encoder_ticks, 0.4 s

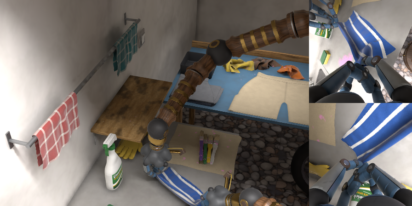R joints 1 64 -106 64 63 -71 12, 670 90 974, 10 -14 -98, 47 88 -7, 0, tips 0 -3 174, -25 0 111, 8 13 180, 18 0 144. L joints -51 -46 23 120 6 -32 97, 438 214 971, 66 -28 -70, -47 -88 -9, 0, tips 0 5 175, -27 0 110, 0 -13 180, 12 0 139. Torso joints 665. Base. Camera 279 1205 2206, 26 -76 -59, -95 -32 -1
2063,2777,842,2781,2761,1237,2183,0,0,-3,174,-25,0,111,8,13,180,18,0,144,1469,1524,2308,3411,2120,1687,3149,0,0,5,175,-27,0,110,0,-13,180,12,0,139,665,0,0,2048

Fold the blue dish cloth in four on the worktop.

2124,2789,836,2871,2751,1218,2204,0,0,-2,173,-26,0,114,7,9,178,26,0,134,1568,1539,2221,3455,1977,1651,3138,0,0,1,173,-26,0,114,0,-6,176,18,0,129,665,0,0,2048
